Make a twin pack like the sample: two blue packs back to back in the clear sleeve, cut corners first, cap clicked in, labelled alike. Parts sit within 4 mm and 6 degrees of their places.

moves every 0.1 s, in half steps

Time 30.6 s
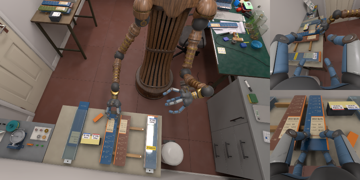C565 R452807324492553416433560544049t500465678i534500678m501534679r466500679e460785487 L566742337411543485467461586120t500570679i569500679m500431679r431500679e626779427

hold
Rt500502500i498500500m499498500r502501500
Rt500504500i496500500m499495500r505500500
Rm499494500
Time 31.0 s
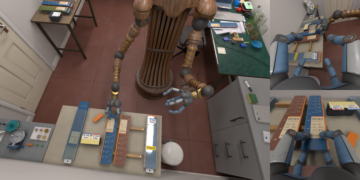C565 R453807324492553416433560544048t500466678i534500678m501534679r466500679e460785487 L566742337411543485467461586120t500570679i569500679m500431679r431500679e626779427

Rt500504500i496500500m500495500r505500500
Rt500504501i496500501m500494500r505500500
Rt500504500i501500500m500494500r505500500
Rt500505500m500499500r501500500
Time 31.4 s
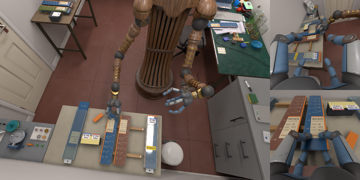C565 R453807324492553415433560544037t500471679i530499679m500528680r472500679e461785487 L566742337411543485467461586120t500570679i569500679m500431679r431500679e626779427

Rt500501500i498501499m500498499r502500499
Rt500506497i489500496m500490495r510500495
Rt500511494i481500492m501481490r518499491
R502498502498500500500t500515492i477501489m501476487r523499488
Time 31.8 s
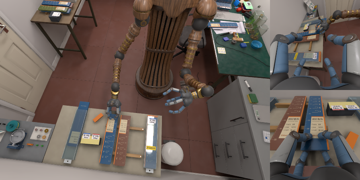C565 R453806324492552415433560544031t500474678i527498678m499525679r474501678e461785487 L566742337411543485467461586120t500570679i569500679m500431679r431500679e626779427

R501490506486500503500i481504491
R502482510472500503500i485506493r521497489
R502478512466500503500i489508494m504480488r519495489
R502476512464500505500i489509494m505483490
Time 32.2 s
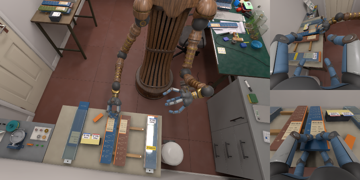C565 R453803325491536407433566532022t500478677i521496675m497519676r480503676e468791494 L566742337411543485467461586120t500570679i569500679m500431679r431500679e626779427

R502476512464500505500m505486492r514494492
R502476510464500503500i488509494m505487494r512493494
R502476510464500503500
R501476514464500505500i488509493m504490495r509492495
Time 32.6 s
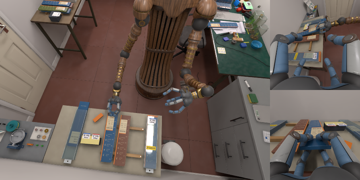C565 R453797326490509401431571513019t500478677i521496676m498516674r483503674e474794500 L566742337411543485467461586120t500570679i569500679m500431679r431500679e626779427

R494478530470500504500t500511494i488510493r508491496
R484478546478500502500m505491495r508490496
R473478562488500500500
R469482573
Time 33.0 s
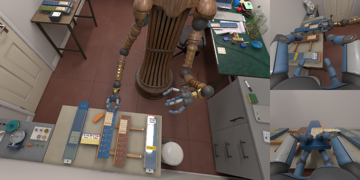C565 R449792336490493401429571502019t500478677i521497676m498516674r483502674e472793509 L566742337411543485467461586120t500570679i569500679m500431679r431500679e626779427

R463486583t500512493i487511492m506492496r508489496
R458488588
R452490591m507492496r508488496
R448494590502498502500
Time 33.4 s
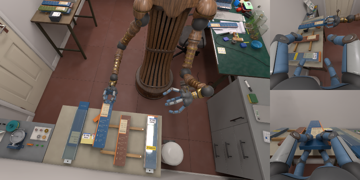C565 R440790355489493401430571502019t500478677i520497676m498516674r483502674e464787528 L566742337411543485467461586120t500570679i569500679m500431679r431500679e626779427

R446496588
R443498586t499513493i487512492m508492497r508488496e451444573
R443496586
R443496586
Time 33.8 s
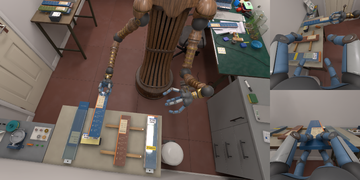C565 R428790374490493401429570503019t500478677i520497676m498516675r483502674e454775545 L566742337411543485467461586120t500570679i569500679m500431679r431500679e626779427

R442498587
R442498587i487512492m509492496
R443498586
R442496589502500500500t499513492i486513491m510492496
